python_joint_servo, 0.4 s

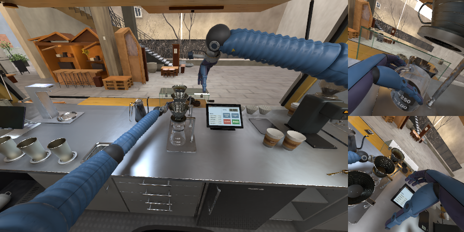R joints 110 40 -87 107 -105 86 -113, 712 -116 405, 0 0 -100, 100 0 0, 116, tips 15 -27 139, 23 111 142, 6 111 142, -11 111 137. L joints 57 13 -44 51 84 -18 30, 1070 11 77, 29 -90 -33, -96 -26 -13, 88, tips 15 12 141, 23 -92 142, 6 -92 142, -11 -89 138. Torso joints 438. Camera 91 3 608, 84 5 -54, 5 -100 0
right.servo_j([1.924, 0.704, -1.518, 1.873, -1.834, 1.503, -1.970])
right.gripper.move(0.116)
right.move_thumb(0.015, -0.027, 0.139)
right.move_index(0.023, 0.111, 0.142)
right.move_middle(0.006, 0.111, 0.142)
right.move_ring(-0.011, 0.111, 0.137)
left.servo_j([1.000, 0.232, -0.771, 0.889, 1.463, -0.323, 0.520])
left.gripper.move(0.088)
left.move_thumb(0.015, 0.012, 0.141)
left.move_index(0.023, -0.092, 0.142)
left.move_middle(0.006, -0.092, 0.142)
left.move_ring(-0.011, -0.089, 0.138)
torso.move(0.438)

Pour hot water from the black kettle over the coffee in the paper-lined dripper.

left.gripper.move(0.074)
left.move_thumb(0.015, -0.002, 0.143)
left.move_index(0.022, -0.080, 0.142)
left.move_middle(0.006, -0.085, 0.142)
left.move_ring(-0.010, -0.088, 0.138)
